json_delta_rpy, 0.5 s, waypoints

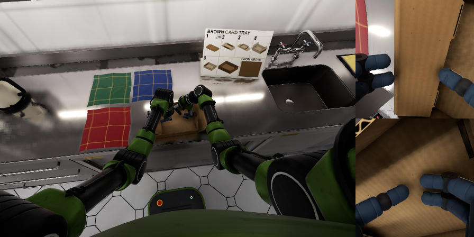R 588 -111 6, -10 16 -98, -47 -88 -10, 12, tips 0 -15 130, 12 14 131, -12 14 130. L 553 54 43, 0 56 -83, 0 -83 -56, 51, tips 0 36 129, 12 -34 130, -12 -30 130. Base. Camera 97 -10 873, 48 -7 -88, -15 -99 0

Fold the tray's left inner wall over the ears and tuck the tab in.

{"right": {"position": {"x": -2.4, "y": -0.9, "z": -7.2}, "rotation": {"roll": 0.4, "pitch": 0.6, "yaw": 0.0}, "grip": 0.16, "thumb": {"thumb_x": 0.0, "thumb_y": -0.3, "thumb_z": 0.3}, "index": {"index_x": 0.0, "index_y": 12.8, "index_z": 7.5}, "middle": {"middle_x": 0.0, "middle_y": 0.1, "middle_z": -0.1}}, "left": {"position": {"x": -0.1, "y": 7.6, "z": 4.2}, "rotation": {"roll": 1.0, "pitch": 0.3, "yaw": 0.0}, "grip": 0.39, "thumb": {"thumb_x": 0.0, "thumb_y": 0.4, "thumb_z": 0.5}, "index": {"index_x": 0.0, "index_y": 4.2, "index_z": -0.2}}}
